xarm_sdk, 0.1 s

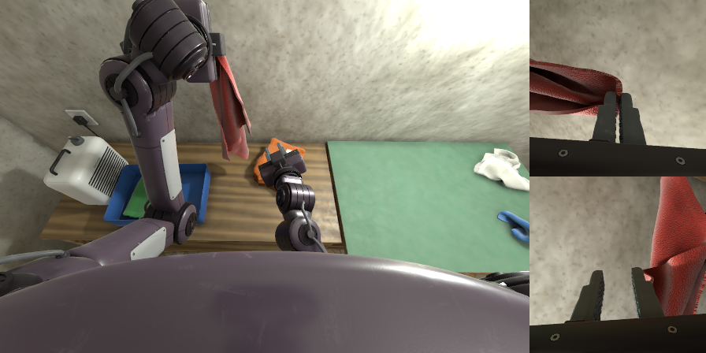R 479 -28 312, 91 18 -36, -30 91 -28, 28. L 566 114 555, 89 0 -46, 46 0 89, 3. Base. Head 0 60. Camera 121 0 779, 50 0 -87, 0 -100 0
right.set_servo_cartesian([479.4, -27.5, 312.3, -142.2, 62.7, -127.5])
right.set_gripper_position(216)
left.set_servo_cartesian([566.2, 114.3, 554.7, 117.7, 0.1, 90.1])
left.set_gripper_position(27)
base.move(0.0, 0.0, 0.0)
head.move(-0.1, 60.1)

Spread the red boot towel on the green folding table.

right.set_servo_cartesian([482.3, -15.4, 321.8, -143.4, 68.1, -129.6])
left.set_servo_cartesian([569.6, 107.7, 555.8, 117.2, 0.1, 89.6])
left.set_gripper_position(1)
head.move(0.0, 60.0)
